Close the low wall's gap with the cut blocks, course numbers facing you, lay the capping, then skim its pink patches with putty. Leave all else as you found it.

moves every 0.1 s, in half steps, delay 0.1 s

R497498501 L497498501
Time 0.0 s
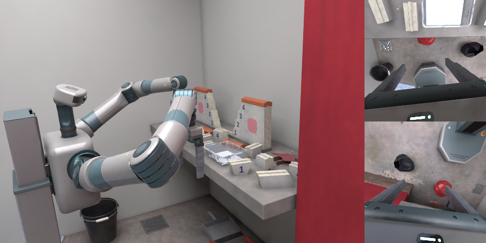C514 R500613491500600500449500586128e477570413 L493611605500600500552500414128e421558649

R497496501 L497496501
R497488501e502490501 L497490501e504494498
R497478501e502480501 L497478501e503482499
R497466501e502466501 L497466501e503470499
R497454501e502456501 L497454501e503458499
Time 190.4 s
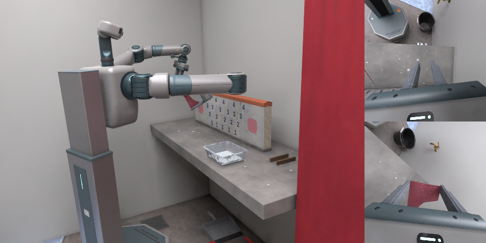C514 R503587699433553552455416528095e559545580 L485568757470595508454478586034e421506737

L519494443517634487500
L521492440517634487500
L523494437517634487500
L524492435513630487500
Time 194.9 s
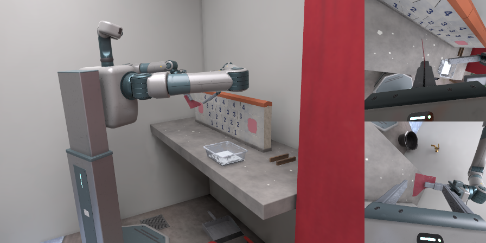C514 R521573687435557550452418530114e559539568 L509586705543585468568447450002e400534755

R569474562466498453500e488408629 L505512489500484500500
R575472566463498451500e476402643 L511526474502468501500
R570472558466498453500 L521544459502448501500
R562472551470498458500 L527558446502434501500e555506476
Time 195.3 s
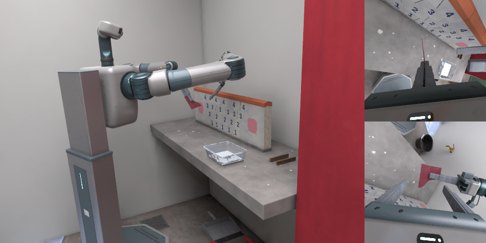C514 R531570696448576539436435541117e557526585 L510587704544585471572447455002e401534754

R557474545472500461500 L532566437501424503500e575538467
R555476544474500462500 L535570432500416500500e595558453
R555476544476500464500 L536574428500410500500
R556474547474498462500 L536576428500406500500
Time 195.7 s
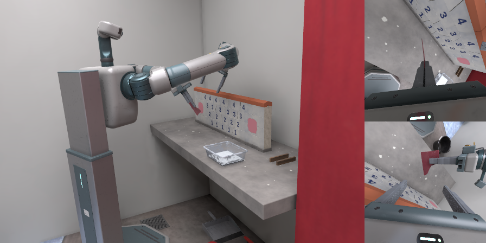C514 R541567704465590525424457549117e552515602 L515597695550586489584449482002e411536750

R561472550472498459500 L538584420500398500500
R566468553468498457500 L539588416500390500500
R562470551470498458500 L531582420500398500500
R553472543476498464500 L524566435500418500500
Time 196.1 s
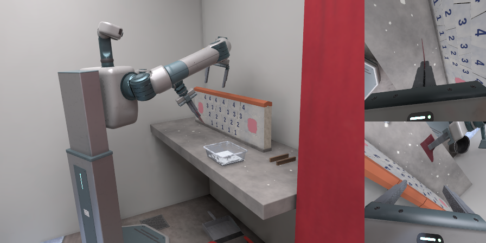C514 R550563711484598511417480552117e543508621 L521610684547587515583450526002e432545736

R534480528483500475500 L512540458501446498500
R517486515491500485500
hold
L498502496500496500500
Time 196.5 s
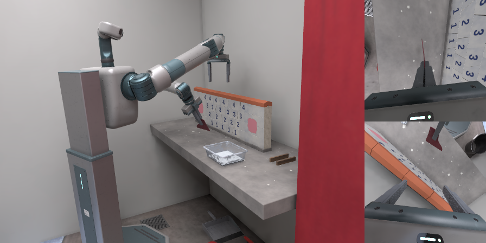C514 R558560717499600500415499553117e532505636 L524619676539587531568450554002e446552721

hold
R496500500
hold
B497493492
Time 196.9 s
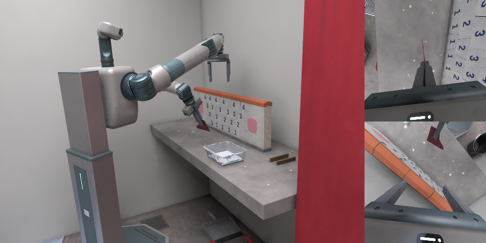C514 R558559717500600500415500553117e532505637 L525619675539587532567450555002e446553720

B490481477
B481468460
B475457448
B471451440
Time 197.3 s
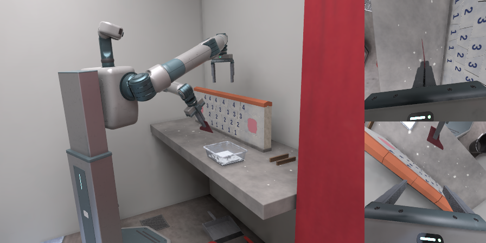C514 R566560703501600498418502558117e536505621 L530620662541587528570450551002e456553710

B471450439
B473455444
B479464455
B486477470
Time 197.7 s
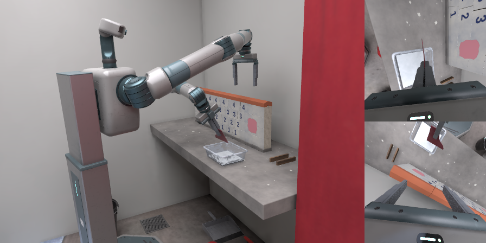C514 R588559646500600500429500571117e544505574 L546619613545587523578450538002e480553675

hold
hold
hold
hold
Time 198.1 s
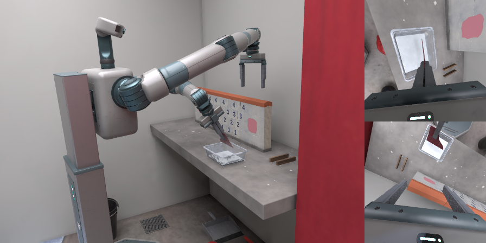C514 R592559630500600500433500574117e544505562 L548619599546587520580450534002e485553665

hold
hold
hold
hold
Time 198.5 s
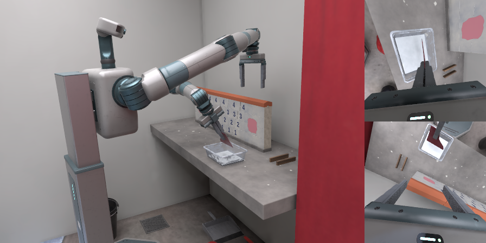C514 R592559630500600500433500574117e544505560 L548619600546587520580450534002e486553664

hold
hold
hold
hold
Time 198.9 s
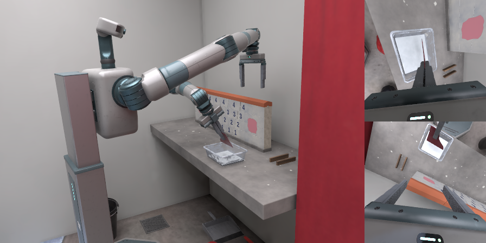C514 R592560631500600500433500574117e544505561 L548619600546587520580450534002e485553665

R495498482 L497518501
R495498464 L496540502
R495498426 L496578502
R495498391 L497602501
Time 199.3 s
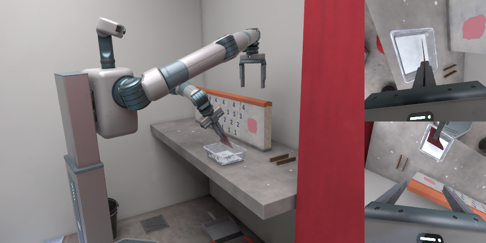C514 R592560629500600500433501574117e545504558 L548622600546587520580450534002e485554664

R495496358 L497602498
R494496340 L498582499
R494498333e513500336 L498550499
R494496333e503502341
